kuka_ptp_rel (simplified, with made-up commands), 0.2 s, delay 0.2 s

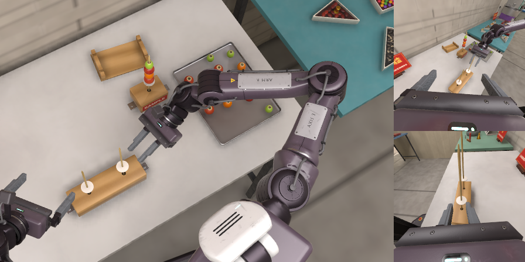R joints 101 80 -115 119 -30 31 -122, 440 -150 968, 14 83 -55, 99 -16 0, 31. L joints 84 65 -57 113 -60 30 -95, 488 101 1174, 21 -81 -54, -95 -29 8, 110. Torso joints 702. Base. Camera 93 235 2405, 17 -35 -92, -78 -62 9

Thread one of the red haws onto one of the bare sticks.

R: PTP_REL {A1 0.36, A2 1.48, A3 0.46, A4 0.80, A5 -1.22, A6 -0.18, A7 0.07}
L: PTP_REL {A1 0.02, A2 -0.11, A3 -0.06, A4 -0.14, A5 -0.04, A6 -0.02, A7 -0.07}
